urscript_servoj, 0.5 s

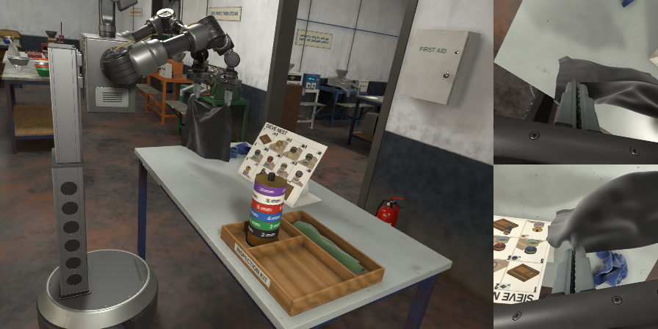R joints 116 -8 -121 63 -70 38 -48, 596 -12 349, 0 0 -100, -48 88 0, 2. L joints 122 22 -115 108 -69 25 23, 497 168 349, 0 0 -100, 48 -88 0, 3. Torso joints 825. Base. Camera -119 -1567 654, 46 82 -34, 89 -45 12
servoj([2.0288, -0.1426, -2.1115, 1.1065, -1.2209, 0.6699, -0.8311]) # right
rq_move(249) # right
servoj([2.1316, 0.3816, -2.0093, 1.8934, -1.2036, 0.4281, 0.4057]) # left
rq_move(249) # left
set_torso([0.825])
set_base([0.000, 0.000, 0.0000])

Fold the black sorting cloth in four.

servoj([1.9919, -0.2038, -2.1747, 0.9861, -1.2033, 0.7158, -0.8782]) # right
rq_move(255) # right
servoj([2.1003, 0.3844, -2.0373, 1.8440, -1.1958, 0.4077, 0.3517]) # left
rq_move(255) # left
set_base([0.000, 0.000, -0.0005])
